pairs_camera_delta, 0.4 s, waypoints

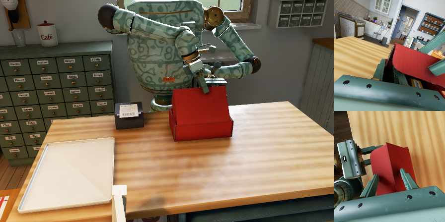R 147 -96 1093, 40 82 40, 13 38 -92, 60. L 225 -61 1134, 21 56 -80, -97 4 -23, 24. Base. Camera 593, -2 -89 -45

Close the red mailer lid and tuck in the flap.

R: position x=+0 y=+2 z=+0 rotation rx=-1.1 ry=-0.3 rz=-0.3 grip=-1 | L: position x=-2 y=-5 z=+9 rotation rx=+0.2 ry=+1.7 rz=-0.1 grip=-1 | base forward=+0 left=+0 turn_left=+0.0
